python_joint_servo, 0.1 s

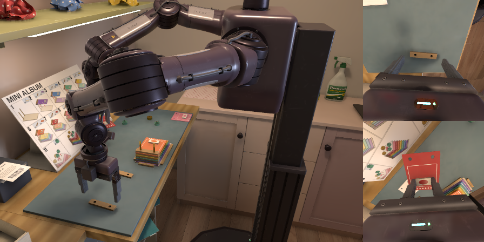R joints 103 -8 -126 58 -63 30 20, 566 31 129, 0 -1 -100, -64 -77 0, 39. L joints 100 62 -124 107 -64 -2 -143, 428 316 61, 0 0 -100, -99 11 0, 100. Torso joints 794. Base. Camera 68 868 615, 20 -87 -46, -97 -23 2
right.servo_j([1.795, -0.143, -2.202, 1.018, -1.097, 0.519, 0.345])
right.gripper.move(0.039)
left.servo_j([1.747, 1.075, -2.168, 1.859, -1.121, -0.043, -2.502])
left.gripper.move(0.100)
torso.move(0.794)
base.move(0.000, 0.000, 0.000)

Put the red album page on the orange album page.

right.servo_j([1.818, -0.145, -2.234, 1.049, -1.056, 0.539, -0.071])
right.gripper.move(0.028)
left.servo_j([1.748, 1.077, -2.168, 1.860, -1.121, -0.043, -2.502])
